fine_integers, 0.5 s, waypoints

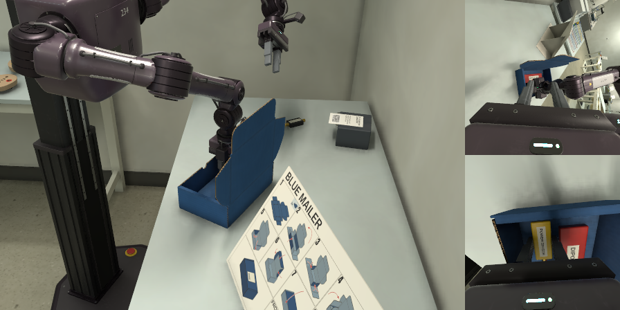R 388 124 824, 0 0 -100, 98 -18 0, 35. L 453 308 1123, 25 -78 -58, -35 -63 70, 36. Base. Camera 869 -1000 1702, -32 77 -55, 92 38 0
38796,12392,82387,24089,20109,-38,3513,45328,30808,112268,22115,-2640,4808,3588,0,0,0

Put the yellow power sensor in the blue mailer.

38796,12392,81787,24121,20163,-6,5014,45333,30785,112258,22227,-2696,4841,3588,-8,11,-4
